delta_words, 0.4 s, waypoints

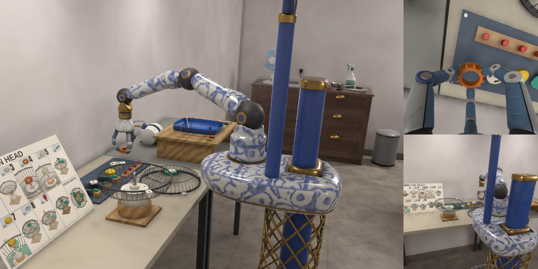R -335 610 1811, 0 100 0, -51 0 -86, 48, tips 0 -32 146, 27 16 146, -28 16 146. Base. Camera 682, 1 28 96, 100 -4 0

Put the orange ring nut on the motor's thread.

R right 14 up 48 near 62 tipaway 10 ccw 14 tipleft 16 close 14t500521492i472484487m528484487
